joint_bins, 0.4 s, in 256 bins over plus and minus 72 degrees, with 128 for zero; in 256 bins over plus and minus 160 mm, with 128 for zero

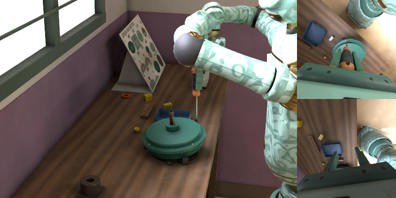R joints 116 73 -88 132 -115 116 -75, 388 -288 200, 3 7 -100, -99 -11 -4, 52. L joints 121 9 -90 103 144 -108 -27, 402 -27 224, -1 0 -100, -42 91 1, 32. Torso joints 232. Base. Camera 243 1558 801, 19 -91 -37, -98 -21 1

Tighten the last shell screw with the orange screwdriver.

114 116 149 125 149 90 181 121 114 144 138 125 122 154 139 52 128 128 128 128
